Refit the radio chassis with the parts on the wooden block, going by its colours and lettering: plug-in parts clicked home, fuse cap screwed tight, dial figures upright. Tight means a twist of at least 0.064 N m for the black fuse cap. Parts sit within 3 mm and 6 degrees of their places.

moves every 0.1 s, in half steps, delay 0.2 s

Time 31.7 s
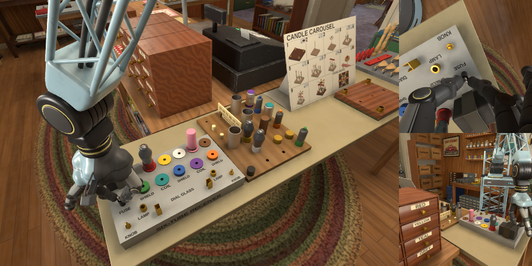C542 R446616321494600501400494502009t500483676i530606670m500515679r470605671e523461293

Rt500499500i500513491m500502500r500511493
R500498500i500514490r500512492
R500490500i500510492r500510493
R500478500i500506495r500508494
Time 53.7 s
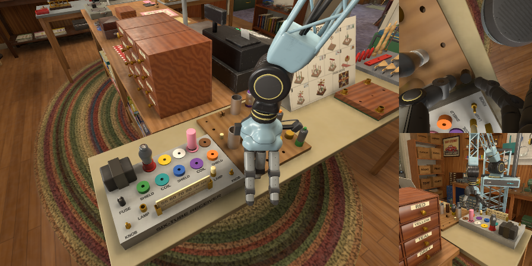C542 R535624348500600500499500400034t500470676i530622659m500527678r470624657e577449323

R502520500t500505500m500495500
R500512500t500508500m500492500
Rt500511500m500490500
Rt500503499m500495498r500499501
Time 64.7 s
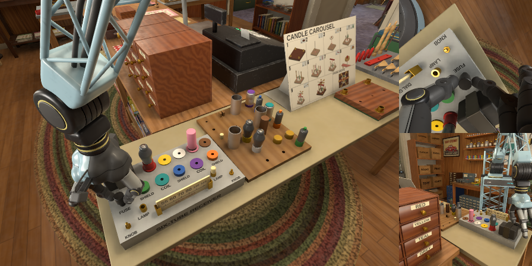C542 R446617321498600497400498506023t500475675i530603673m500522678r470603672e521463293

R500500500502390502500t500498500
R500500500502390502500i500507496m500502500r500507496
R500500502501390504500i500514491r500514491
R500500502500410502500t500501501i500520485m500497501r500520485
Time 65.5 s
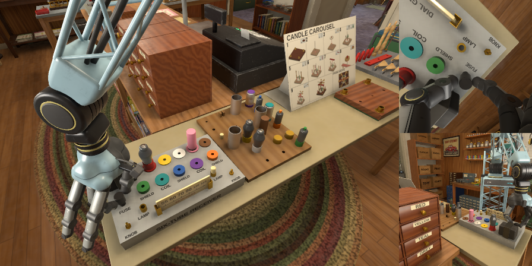C542 R445616321498600497457497410023t500475676i530624658m500522679r470623658e528466308

R500500500500568498500t500505498i500497502m500489497r500498502
R500500498498598498500t500510496i500493506m500480493r500495504
R500500500498610498500t500513495i500492506m500477491r500493506
R500500502497612496500t500513495i500492506r500492506
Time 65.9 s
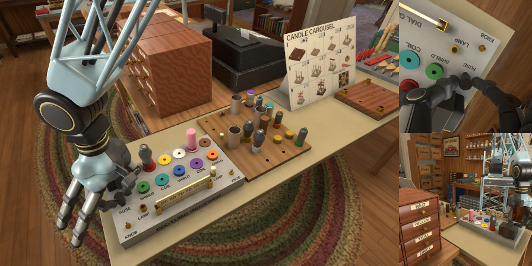C542 R446617320498600497419497442019t500477675i530620661m500519678r470621659e525465303

R500498500499612496500t500513495i500492506r500492506
R500498500499602496500t500509497i500496503m500485495r500496503
R502498500500568498500t500503499i500502499m500496499r500502498
R502498500500530500500t500499500i500505496m500501500r500505496
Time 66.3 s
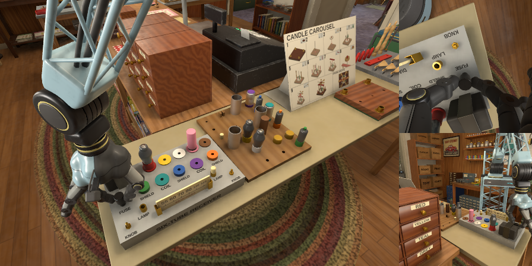C542 R446617321499600497400499505019t500477675i530612666m500519677r470614665e520463293

R502498500500502500500
R500500500500480500500t500499500
R500500500500442502500t500499500m500500499
R500500502502408502500t500497500m500502500
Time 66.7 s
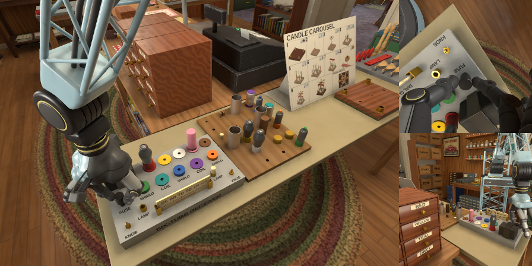C542 R446617321499600497400499510023t500475676i530617663m500521678r470618662e520463292

R500500502503392504500m500502500
R500500500502390502500
R500500500500390502500t500500499i500502499m500502500r500502499e523508545
R500500500500392502500t500501500i500507494m500499500r500506495
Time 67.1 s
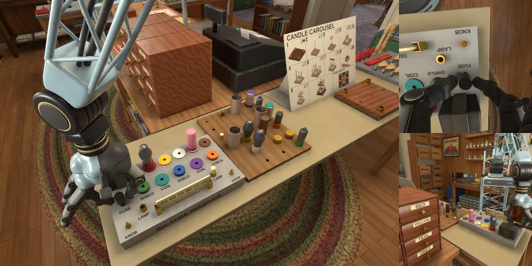C542 R446617321499600498421498439027t500473676i530617662m500523678r470619661e524464301

R500500500500422502500t500504500i500507495m500496500
R500500500500460502500r500504497
R500500498500490502500t500504500m500499500
R500500500500508500500t500499501
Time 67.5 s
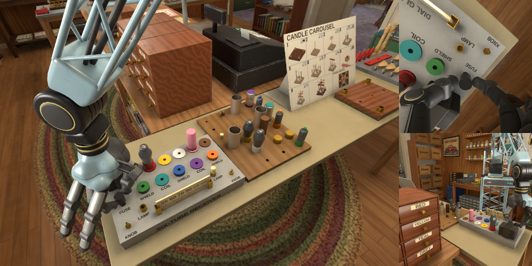C542 R446617321499600497456497410023t500476675i530625656m500522678r470624657e527466308

R502500500500542498500t500504499i500498501m500492498r500497502
R500500500498578498500t500509497i500495504m500484494r500493506
R500500500498602498500t500514495i500492507m500477491r500493506
R500498502498610498500i500493506m500480492r500492506
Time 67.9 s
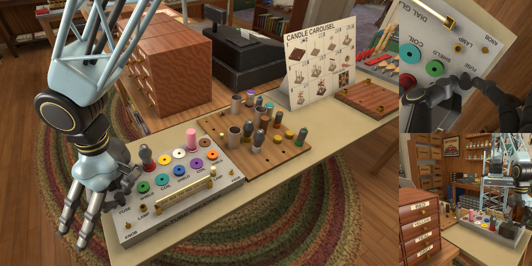C542 R446617321498600497428497431020t500477675i530618663m500520678r470621660e526465304

R500498500499612496500t500514495i500494504m500479492r500492506
R500498500499612496500i500494504r500492506
R500498500500594498500t500507498i500499501m500488496r500498502
R500498500500556498500t500501500i500503498m500499500r500504497
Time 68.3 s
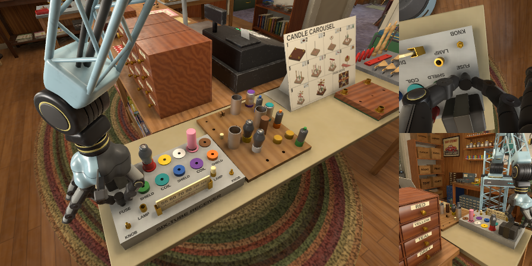C542 R446617321499600497400499493019t500477675i530611668m500519677r470613666e521464294

Rt500499500i500504497m500501500
R500500500500496500500
R502500500500470502500t500499499m500501499
R502500500500432502500
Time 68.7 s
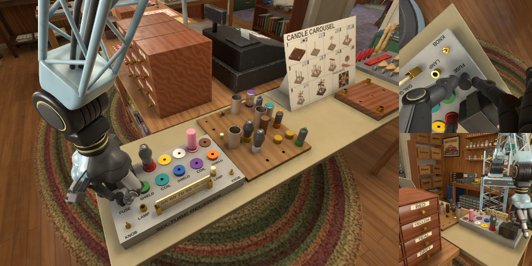C542 R446617321499600498401499517022t500475676i530614666m500521678r470616664e519463291

R500500502502402502500t500498500m500502500
R500500500502390502500t500498500
R500500500500390502500t500499500m500501500
R500500500500390502500i500505496m500502500r500504497
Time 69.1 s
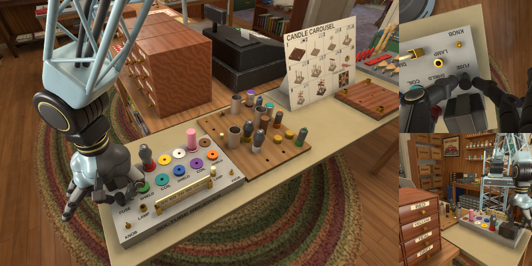C542 R446617320499600498413498450026t500474675i530615665m500523678r470617663e523464299

R500500502501398504500t500501500i500510491m500499500r500508493
R500498500501432504500t500504500i500509492m500496500
R500500500500470502500
R500500500500498500500t500504500m500496500
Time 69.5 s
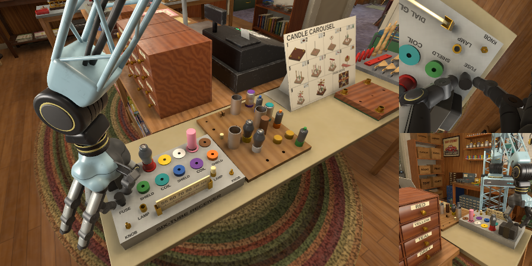C542 R446617321498600497456497410023t500475675i530623658m500522678r470623658e528466308

R500500500500516498500t500502500m500496499r500500501
R502500500500552498500t500507498i500496503m500488496r500497503
R500502500500586498500t500512496i500493505m500480492r500493506
R500500500498606498500t500513495i500492506m500479491r500493506
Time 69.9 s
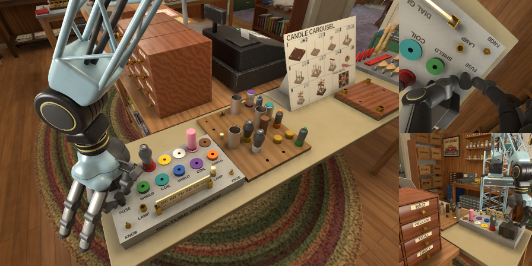C542 R446617321499600497444497417021t500477676i530623658m500521678r470624657e527466306

R500500500498612498500t500514495i500492506m500478491r500492506
R500500500497612496500i500493505r500492506
R500498498497612496500i500492505r500492506
R500498498500580498500i500493505r500492505
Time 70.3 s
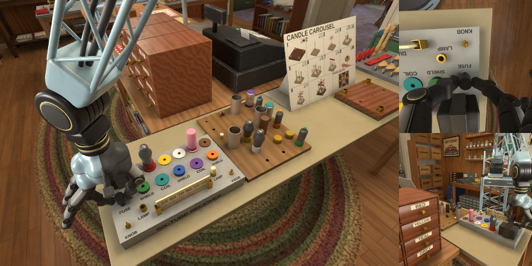C542 R446617321499600497401498489019t500477675i530613665m500520677r470613666e522464297

R500498498500538500500i500494504r500492505
Ri500494504r500492505
Ri500493504m500479492r500492505
Ri500493504r500493504
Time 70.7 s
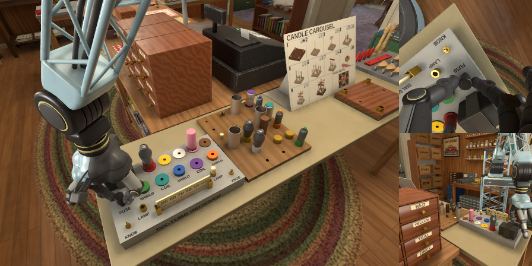C542 R446617321498600497401499517019t500477675i530605670m500520677r470604672e520463292

R500498500500500500500t500509497i500497502m500486495r500498501
R500498500500504500500t500502499i500503499m500497499r500503498
Rt500499500i500505497m500501500r500505497
R500500500500496500500
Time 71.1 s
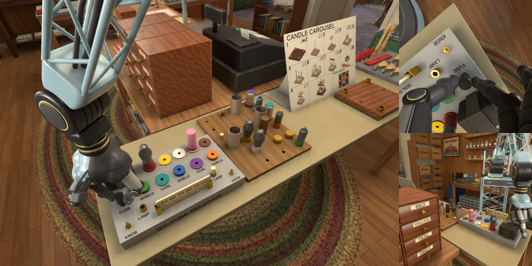C542 R446617321498600497402499518020t500477676i530602673m500520678r470600674e520463292

R500500500500478500500t500499500m500501500
R500500500502442500500
R500500500502408502500t500498500m500502500
R502500500502392502500
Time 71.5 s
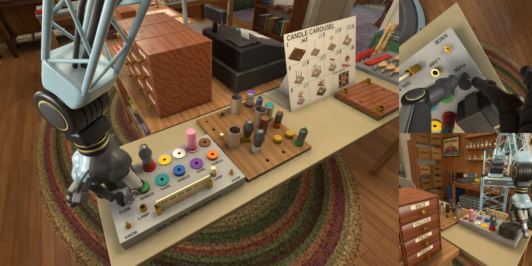C542 R445617320499600498400499491024t500475676i530605670m500522678r470604672e521463294

R502500502501388504500
R500500500501388504500i500505497r500506496
R500500502500394502500t500501500i500519487m500499500r500521485
R500500500502426502500t500505500m500495500
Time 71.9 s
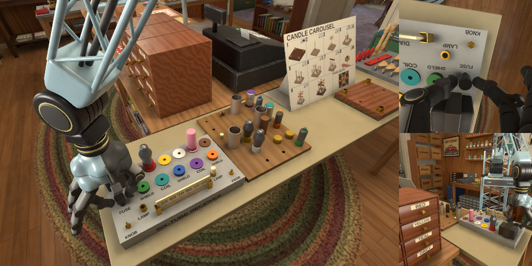C542 R446617321498600497436497423027t500473676i530608669m500523678r470607670e526465304

R500500500500464502500
R500500498500494500500t500505500m500499500
R500500500500510500500t500502499m500496499r500501499
R500500500500544498500t500507497i500496503m500487495r500497502
